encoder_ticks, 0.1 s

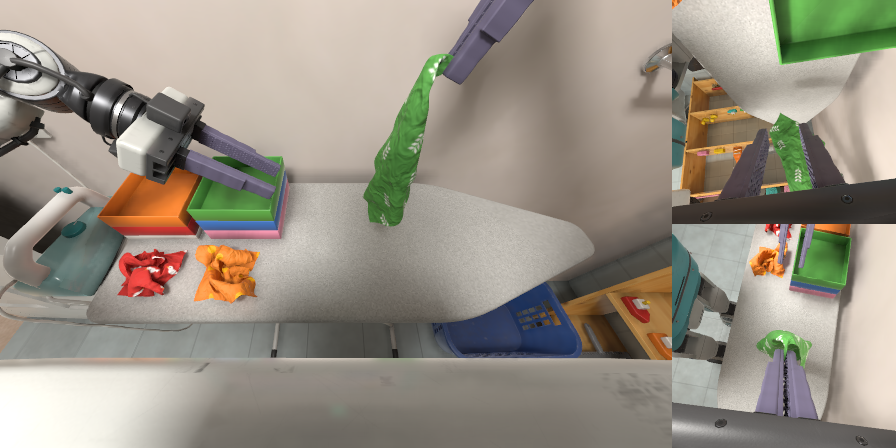R joints 139 40 -111 87 -37 89 134, 430 -135 1239, -2 39 -92, 100 5 -1, 3. L joints 71 65 -62 113 -53 64 -49, 411 110 1086, 0 -82 -58, 100 0 0, 40. Torso joints 384. Base. Head 0 55. Camera 142 0 1342, 57 0 -82, 0 -100 0
3629,2503,783,3037,1627,3056,3571,3,2858,2788,1343,3331,1440,2778,1485,40,384,0,0,2048,2049,2673

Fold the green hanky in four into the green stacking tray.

3632,2496,788,3056,1631,3018,3610,6,2857,2789,1343,3332,1440,2777,1485,40,384,0,0,2048,2048,2672
